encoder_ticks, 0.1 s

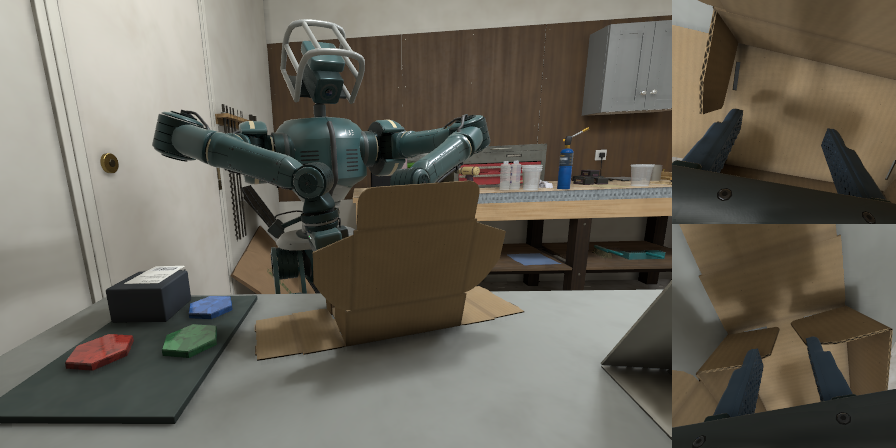R joints 98 32 -113 92 -79 65 -29, 491 -121 84, 1 12 -99, -100 9 0, 42. L joints 95 17 -112 84 -89 68 -117, 509 49 65, 11 -1 -99, -7 -100 0, 75. Torso joints 426. Base. Camera 1067 -289 331, -93 29 -20, 31 95 -4
3168,2409,763,3096,1145,2792,1723,42,3127,2238,779,3008,1037,2817,722,75,426,0,0,2048

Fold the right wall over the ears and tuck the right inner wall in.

3157,2405,758,3089,1144,2789,1718,44,3211,2319,747,3173,944,2776,832,40,425,0,0,2048
